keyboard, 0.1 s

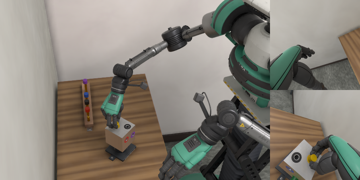R -72 1089 1009, 1 100 -2, -42 -1 -91, 13, tips 13 31 124, 24 59 125, 6 58 125, -10 43 56, -22 41 51. L 133 835 601, 0 100 1, 92 0 40, 96, tips 15 12 123, 21 -106 124, 4 -106 125, -13 -107 122, -28 -104 102. Base. Camera 2076, 0 67 75, 100 -1 0

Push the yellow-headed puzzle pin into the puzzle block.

R> r3 x13 thumb -1 -9 3 index 1 5 2 middle 0 3 1
